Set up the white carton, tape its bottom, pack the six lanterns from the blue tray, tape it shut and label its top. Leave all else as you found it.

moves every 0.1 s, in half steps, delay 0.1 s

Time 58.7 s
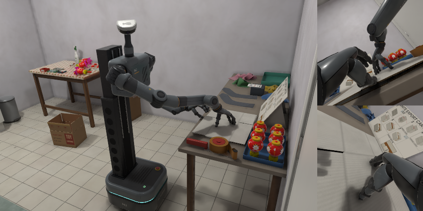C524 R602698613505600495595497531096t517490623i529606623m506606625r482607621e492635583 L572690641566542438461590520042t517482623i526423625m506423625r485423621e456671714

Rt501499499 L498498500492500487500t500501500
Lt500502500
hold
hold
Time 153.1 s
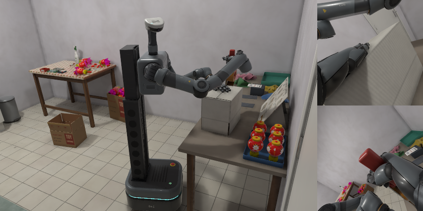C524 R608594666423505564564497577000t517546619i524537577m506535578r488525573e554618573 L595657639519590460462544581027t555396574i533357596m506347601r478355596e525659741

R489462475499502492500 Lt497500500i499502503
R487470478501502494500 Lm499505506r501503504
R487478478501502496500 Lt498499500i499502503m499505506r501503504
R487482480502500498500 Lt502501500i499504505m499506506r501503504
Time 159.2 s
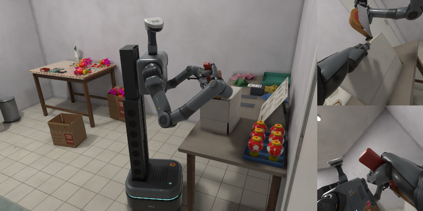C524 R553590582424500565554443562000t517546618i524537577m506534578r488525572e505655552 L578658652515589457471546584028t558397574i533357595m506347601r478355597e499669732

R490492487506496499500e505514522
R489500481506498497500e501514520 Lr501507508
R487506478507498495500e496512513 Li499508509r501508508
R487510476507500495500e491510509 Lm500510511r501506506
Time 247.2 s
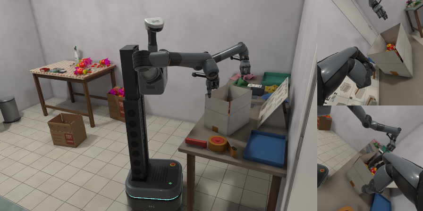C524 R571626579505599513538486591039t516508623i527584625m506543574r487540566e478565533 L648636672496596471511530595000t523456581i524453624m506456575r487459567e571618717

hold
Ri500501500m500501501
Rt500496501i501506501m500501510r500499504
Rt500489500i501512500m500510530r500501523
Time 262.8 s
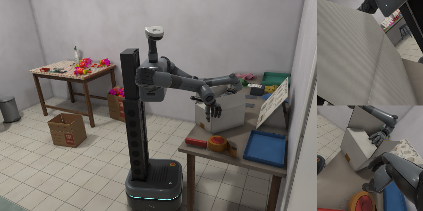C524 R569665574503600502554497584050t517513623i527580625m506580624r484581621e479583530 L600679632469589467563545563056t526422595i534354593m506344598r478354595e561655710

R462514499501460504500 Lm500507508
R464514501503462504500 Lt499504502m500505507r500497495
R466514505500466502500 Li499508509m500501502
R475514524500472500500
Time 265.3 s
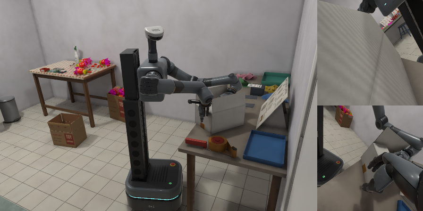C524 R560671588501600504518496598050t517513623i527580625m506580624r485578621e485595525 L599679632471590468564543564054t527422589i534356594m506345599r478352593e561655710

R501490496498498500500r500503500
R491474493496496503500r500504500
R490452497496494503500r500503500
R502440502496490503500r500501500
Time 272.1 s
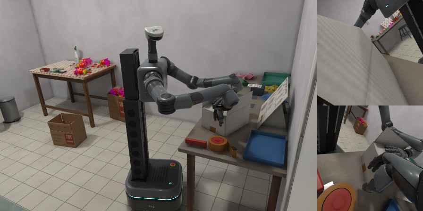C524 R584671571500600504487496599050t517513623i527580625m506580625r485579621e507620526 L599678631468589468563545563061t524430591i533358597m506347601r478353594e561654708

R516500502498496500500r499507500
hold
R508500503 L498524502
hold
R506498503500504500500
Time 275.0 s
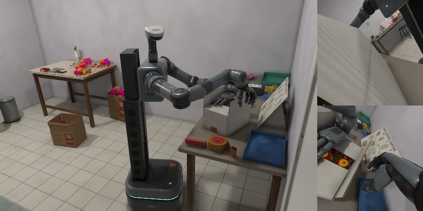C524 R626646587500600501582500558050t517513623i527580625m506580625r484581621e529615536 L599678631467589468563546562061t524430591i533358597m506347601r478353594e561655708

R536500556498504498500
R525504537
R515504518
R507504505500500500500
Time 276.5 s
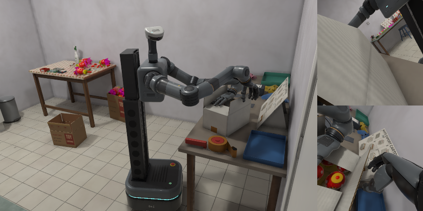C524 R632646598500600500583500556050t517513623i527580625m506580625r484581621e536616541 L599678631468589468563546563061t524430590i533358597m506347601r478353594e561654708

L498526502500498502500
L498526502500498502500i500500499
L500524502500498502500i500499498
L500524502500496502500t500503501i500499497
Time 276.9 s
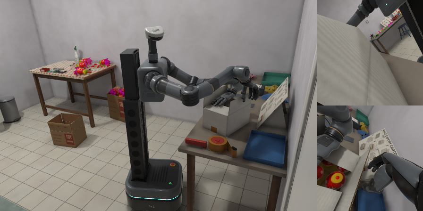C524 R632646598500600500583500556050t517513623i527580625m506580625r484581621e536616541 L599679631470590469564543564062t524430590i533356595m506347601r478353594e561655709

L500524502500496502500t500504501i500501500
L500524502500496502500i500502503m500502502
L500524502502496502500i500503504m500503504
hold
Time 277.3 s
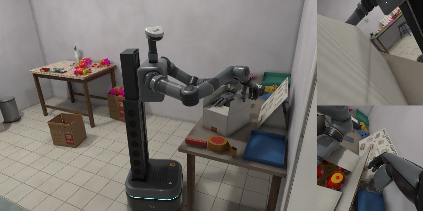C524 R632646598500600500583500556050t517513623i527580625m506580625r484581621e536616541 L599679631471591470564542565062t524430588i533356594m506346600r478353594e561655709

L502524502502496500500
R504504499
hold
hold
hold
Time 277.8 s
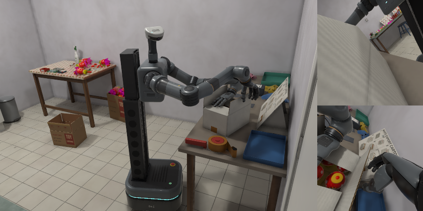C524 R632646598500600500583500556050t517513623i527580625m506580625r484581621e536616541 L599679631471591470564541565061t524430588i533357595m506347602r478353594e561655709

hold
L503526504504496497500
L503526504506496497500
L503526504508494497500
L503526504507494495500
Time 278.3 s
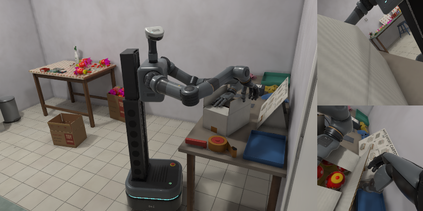C524 R632646598500600500583500556050t517513623i527580625m506580625r484581621e536616541 L599679631473592471564540565060t525429587i533357595m506347601r478353594e561655709

L503526504509496493500
R502502500
L502524502509494495500
L502524502509494495500
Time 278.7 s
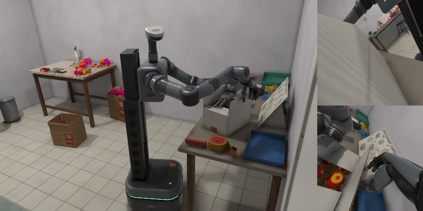C524 R632646598500600500583500556050t517513623i527580625m506580625r484581621e536616541 L600679631474592472565538565059t525428586i533357596m506347601r478353594e561655710

hold
L500524502
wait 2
R493504509
R481504521
R464508535
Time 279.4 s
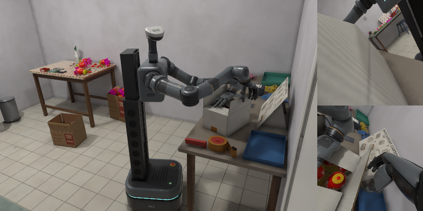C524 R630646600500600500583500556050t517513623i527580625m506580625r484581621e535616541 L600679631474592472565538565059t525428586i533357596m506347601r478353594e561655710

R453510541
R447518538
R442526530
R438534517i500496500
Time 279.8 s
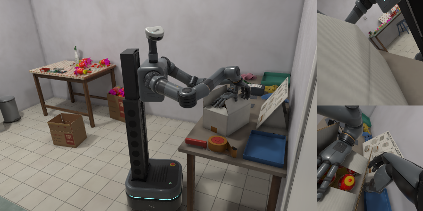C524 R620649607501600500584499555052t516514623i527585625m506580625r484581621e531617537 L600679631474592472565538566059t525428586i533357596m506347601r478353594e561655710

R436540501t501503500i500499500m500499500
R437542484t501507500i500496500m500498500
R440544474t501507500
R452540472t501503500
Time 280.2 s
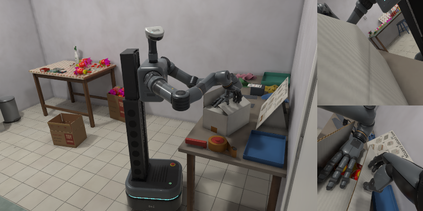C524 R607656605502600500583499555044t517521623i527585625m506578625r484581621e520618531 L600679631474592472565538566059t525428586i533357596m506347601r478353594e561655710

R462538473t500498500m500500499
R472536476t500495501i500496500m500501500
R479532477t500494501e472490490
R485526482e477490491
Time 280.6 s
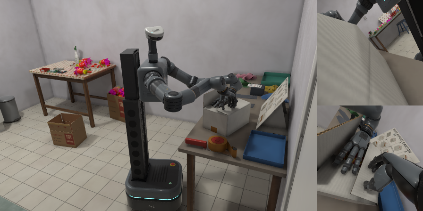C524 R600661601501600500583499556043t517520623i527582625m506579625r484581621e512617527 L600679631474592472565538566059t525428586i533357596m506347601r478353594e561654710

R490522485t500495500i500499500m500501500
Rt500495500 Lm500501500
Li500503504
Rt500494501
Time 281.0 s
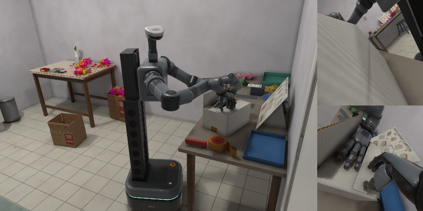C524 R599662600501600500583499556044t517520623i527582625m506581625r484581621e510615527 L599679631474593472565538566059t525428586i533358596m506347601r478353594e561654710

Lm500501501
Li500503504m500502503
hold
R499518492
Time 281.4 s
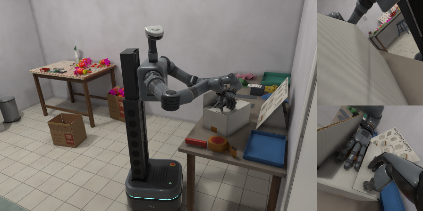C524 R599662600501600500583499556044t517520623i527582625m506581624r484581621e510616527 L599679631474593472565538566058t525428586i533359598m506348602r478353594e561654710

hold
R497518490
R497518490
R496518488
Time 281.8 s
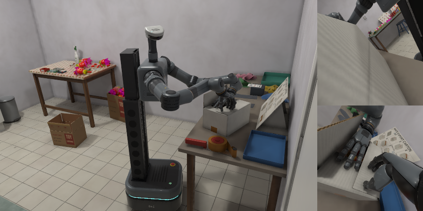C524 R598662600501600500583499556044t517521623i527582625m506581624r484581621e509615527 L599679631474593472565538566057t525428586i533359599m506348603r478353594e561654710

R494520489
R494520489
R496520488
R497520490i500499500
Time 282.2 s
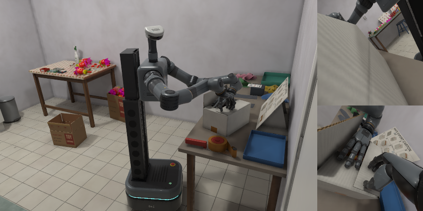C524 R597662599501600500583499556043t518522623i527582625m506581624r484581621e508615526 L599679631474593472565538566057t525428586i533359599m506348603r478353594e561654710

R497520490
hold
hold
hold
L515504504506498497500t519494510i500499498m500499499r500503503
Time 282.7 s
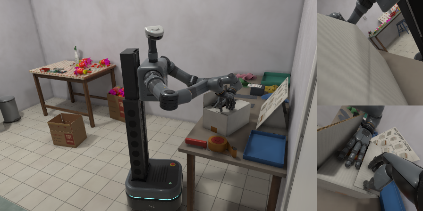C524 R597662599501600500583499556044t518522623i527582625m506581624r484581621e508614526 L599679631474593472565538566057t525428586i533359599m506348603r478353594e561654710

L527480506506502499500t528484505m500498498
L542444510502504502500t529475493i500498498
L542412512499506504500t515474479i500498498e540432495
L524394515498500502500t501480479i500499499m500501501e533440518
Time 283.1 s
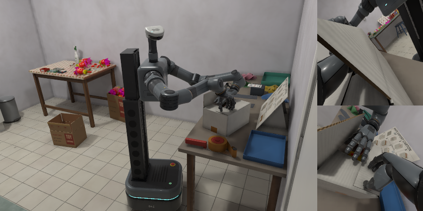C524 R597662599501600501583499556043t518521623i527581625m506581624r484581621e508615526 L606669634471592474567538563036t557405585i533357596m506346601r478356597e567644707

R499520494 L500392516498494500500t498490487m500501501e515466536
L473410524500488500500t498497497
R499520492 L454434533500484502500t501500500
L430468548500482502500t501501501
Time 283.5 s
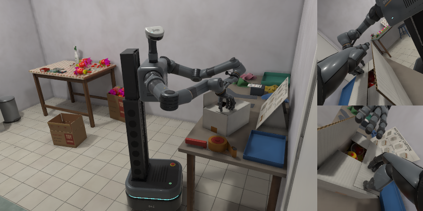C524 R597662599501600501583499556043t518521623i527581625m506580624r484581621e508615526 L602649639474592472562538568027t557396573i533357596m506347602r478356597e567642718

L413494560500478500500t501501501
L408508565502478500500
L411514561502478502500
L429536540500478502500
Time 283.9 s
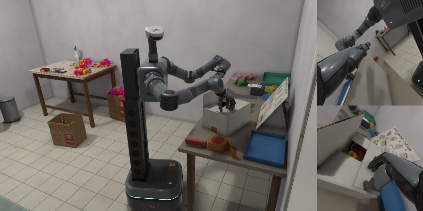C524 R597662599501600501583499556043t518521623i527581625m506580624r484581621e508615526 L583649653480593469550537578028t558397574i533357596m506347602r478356597e552652740

L454558516500480502500
R499520492 L492556483500480502500
L520544455500480502500
L533532445500476502500
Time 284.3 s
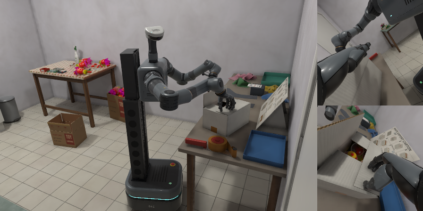C524 R597662599501600500583499556043t518521623i527581625m506580624r484581621e508615526 L579659651484593466537537585028t558397574i533357596m506347602r478356597e542658745

L536524451500470500500
L538526465500466500500
L539532476502462500500
L543534486502462502500
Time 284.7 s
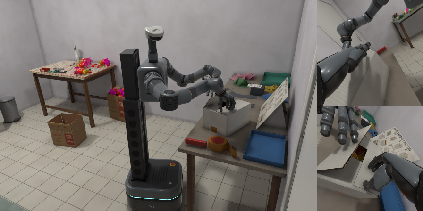C524 R597662598501600500583499556043t518521623i527582625m506580624r484581621e508615526 L586664643493592463518538591028t558397574i533357596m506347602r478354595e541661743

L547534492500464502500r500502503
L561536492500468502500
L575536488502472502500r501504505
L574538484502478502500
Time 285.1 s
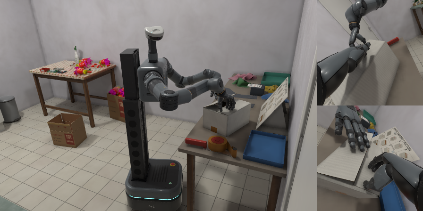C524 R597662598501600500583499556044t518521623i527582625m506580624r484581621e508615526 L598670641501592460497540592029t558397574i533357596m506345599r478354595e540663741

L564540481500482500500r500504504
L546544482500486500500i500501501m500503504r500501501
L532546482500488500500r500499499
L522540481m500501500
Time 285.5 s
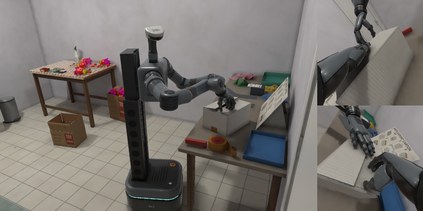C524 R597662598501600500583499556044t518521623i527582625m506580624r484581621e508615526 L608678637505591459488542590030t558397574i534354592m506347602r478357598e541665736

L514532486502494500500i499504505m500500499
L509524493i500503504
Lt497499500m500501502
Lm500500501
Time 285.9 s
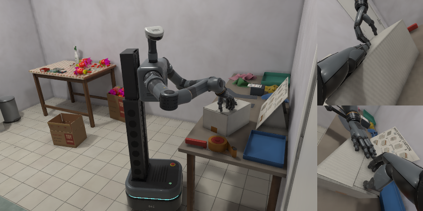C524 R597662598501600500583499556043t518521623i527582625m506580624r484581621e508615526 L609680635506590457486544589029t560397574i533356596m506346600r478355596e541666735

L504518497t497499500i500502502m500501502
R499518492 L504518497t497499500m500502503
R494506487t499492501 Lr500502502
R487488478t499491501i500499500m500501500r500501500 Li500503504m500503503
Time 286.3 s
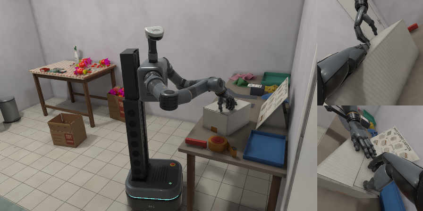C524 R596662598501600500583499556046t518519624i527582625m506580624r484581621e507614526 L609680635506590457486544589029t558397574i533356595m506345600r478355596e541666735

R474462461502494502500t499493500 Lm500504505
R460444445503484504500m500502500r500502500 Li499504504m500504504r500502503
R440448429503472506500r500501500 Li500502502m500503502
R429460421505464507500 Lt498499501i500502502m500506505r500502503
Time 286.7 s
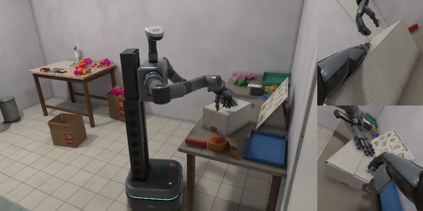C524 R587653587498600501576500565053t517512624i527581625m506582625r484582621e493600524 L609680635507590456486544589028t558397574i533357596m506347602r478355597e541667735

R424468414505458507500 Li500503503m500502501
R422470414507452507500 L504520501m500506505r500503503
R424478419507454507500 Lt497499500m500501500r501504504
R429494427507460507500 Lt498499500m500501499r500503503
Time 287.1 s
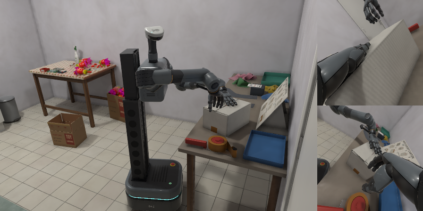C524 R569647570494600503552500585054t517512624i527581625m506582624r484582621e478583530 L609679635507589456486545588027t558397574i533358597m506348603r478357598e541667735

R437526440505470507500 Lm500501498r500501500
R446562459503480506500 L502520502
R456592472 Lt500500501m500503501r500501500
R461608481 Lt498500501m500502499r500502502
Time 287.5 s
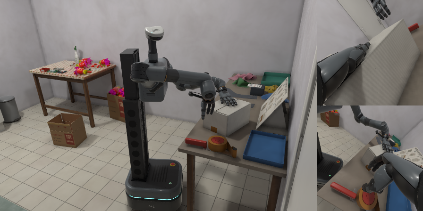C524 R557658560491599504538499592054t517512624i527581625m506582624r484582621e474579533 L609680635507590456486544589027t558397574i533357596m506348600r478356596e541667735

R464610487 Lt500500501m500501500
R466600488 Lt499500500m500501501
R475578491 Lt498499500m500501502
R483552492 L502518502t499500500
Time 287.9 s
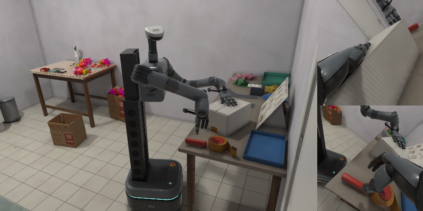C524 R550679558490599505538500592054t517512624i527581625m506582624r484582621e477582531 L609680635506590457486544589028t558397574i533357596m506348599r478356596e541666735

R493526495 Li499503504m500501502
Lt499500500m500502503
hold
R502500500 Lt499500500m500502503r500502503
Lm500502504
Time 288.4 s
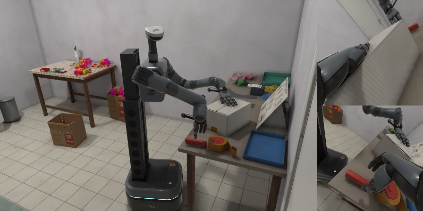C524 R548682557490599504538500592054t517512624i527581625m506582624r484582621e477583530 L609680635506590457486544589027t556396574i533357596m506347600r478355596e541666735

Lt499500500i499504504r500503504
R502500500 Lt499500500r500502503
Lm500503504
Lt501500500m500502503
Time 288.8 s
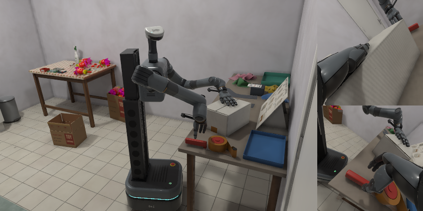C524 R548682557490599504538500592054t517512624i527581625m506582624r484582621e477583530 L609680635507590457486544589027t554396574i533357596m506347601r478355597e541666735

Li499504504
Lr500503503
Li499504505
R502510498t500501500r500496500 Lt501500500m500503503
R502526498t501507500i500496500m500498500 Lt502500500r500502502
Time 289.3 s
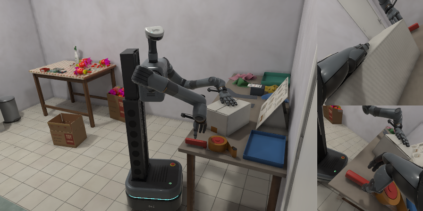C524 R548682557490599504538500592054t517512624i527581625m506582624r484582621e477583530 L609680635507590457486544589027t555396574i533357596m506346601r478356597e541667735

R502548498t500502500i500498500r500498500 L502520502508500503500t503501500m500502502
R502568498t500505500i500497500r500499500 Lt504502500m500503503
R504570497t500512498i499493499m500495499
R504556497t500501500i500498500m500499500 Lt501501501
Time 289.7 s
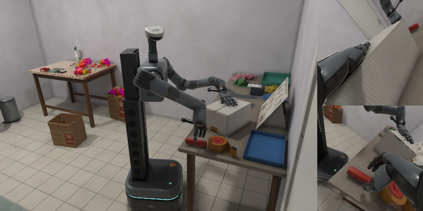C524 R548693557490599504538500592046t517516624i526578625m506580624r485579621e481591527 L609680635507590457486544589028t559397574i533357596m506347601r478355597e541666735

R502536498t500497500i500501500m500499500 Lt499500501m500503504
R502520498 L502520502t500500501
R502510500 Lt501501500
Lt502501500
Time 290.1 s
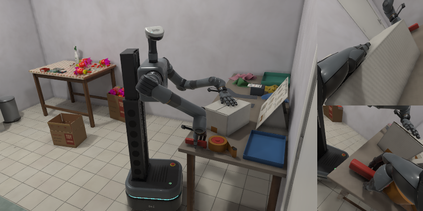C524 R548700557490599504538500592045t517517623i526577625m506578624r485578621e482594526 L609680635506590457486544589028t558397574i533357597m506347601r478356597e541666735

Rt500499500 Lt501500500m500503503
Lt497499500r500503503
Lt501500500
R504504499
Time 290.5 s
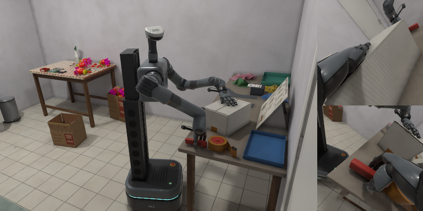C524 R548700557490599504538500592046t517516623i526578625m506578624r485578621e482594526 L609680635506590456486544589028t557397574i533357597m506347601r478356597e541666735

R502506500 Li499504504m500503504
R502506500
hold
R502504498
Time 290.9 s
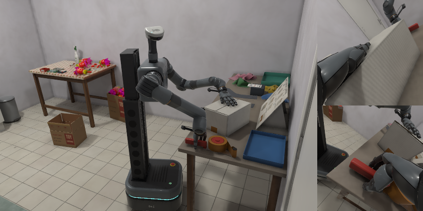C524 R548701557491599504538500592046t517516623i526578625m506578624r485578621e482595525 L609680635507590456486544589028t558397574i533358596m506347601r478356597e541666735

Rm500500501 Lm500504504
hold
Rt500505500i500495500m500496501r500495500 Lm500503503r501503504
Rm500495500
Ri500495500m500495500r500495500
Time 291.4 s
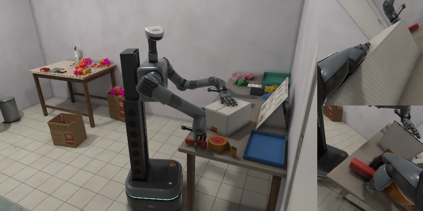C524 R548701557491599504538499592040t517519623i526574625m506576625r485575621e482595525 L609680635507590456486544589028t558397574i533357596m506347601r478356597e541666735

R502506498t500504500i500495500m500495500r500495500
Ri500495500m500495500r500495500 Lt501501500i499503504m500504504
Rt500503500i500495500r500495500
Rt500504500i500495500m500495500r500495500 Lr501503503
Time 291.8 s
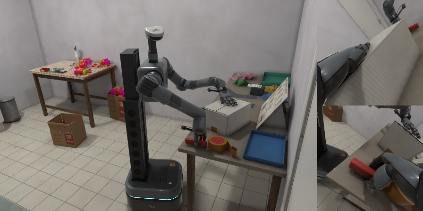C524 R548701557491599504538500592031t517523623i525568625m506571624r485569621e482595525 L609680635507590457486544589028t557397574i533357597m506347601r478356597e541666735

Ri500495500m500496500r500495500 Lt501501500
Rt500504500i500495500m500496500r500495500 Li500503503
Rt500504500i499495500m500496500r500495500 Lt502501500
Rt500504500i499495500m500496501r500495500
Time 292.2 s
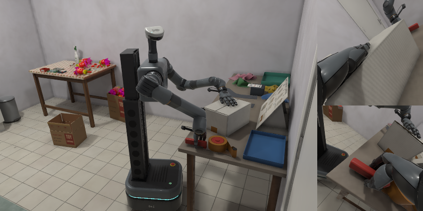C524 R548701557491599504538500592022t517526624i525563625m506567624r486563621e482595525 L609680635507590457486544589028t557397574i533357597m506347601r478356597e541666735

Rt500499500i500499500m500496501r500495500
Rm500496501r500499500 Lt502500500
Rm500495500
Rm500495500 Lt500500501m500504505
Rm500495500 Lt501500501
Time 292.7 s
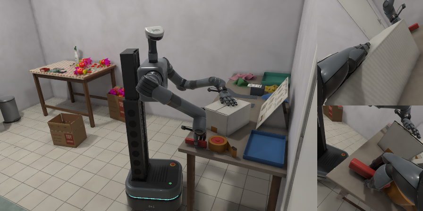C524 R548701557491599504538500592020t517525624i525562625m506562624r486561622e482595525 L609680635507590457486544589028t558397574i533357596m506347601r478356597e541666735

Rt500503499i500498499m500501500r500499499
Rt501513497i499493498m500498499r500497499
Rt502523494i499488496m500496498r500497499 Lt502501500
Rt503528490i499485494m500493497r500496499 Lt501500500
